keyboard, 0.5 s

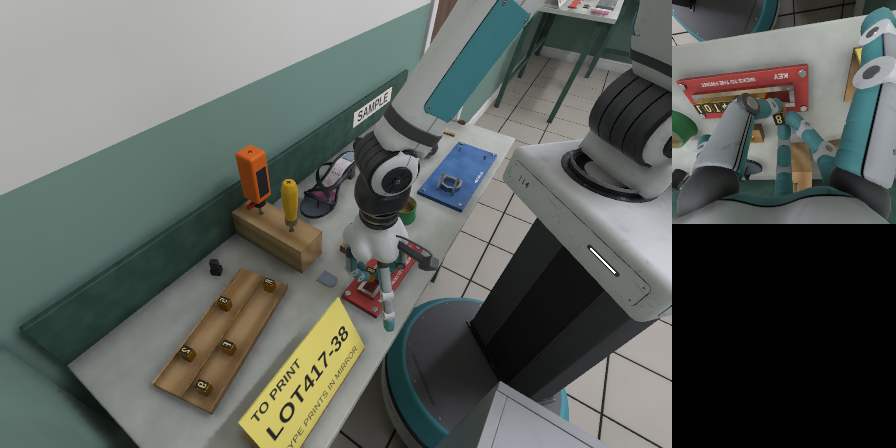R 81 508 383, 3 100 4, -99 2 10, 13, tips 0 -17 147, 104 -34 136, 5 8 146, -11 15 147, -104 -33 136. Base. Camera 1379, 2 71 71, 100 -4 0

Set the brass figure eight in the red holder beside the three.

> d10 f13 w7 e5 x13
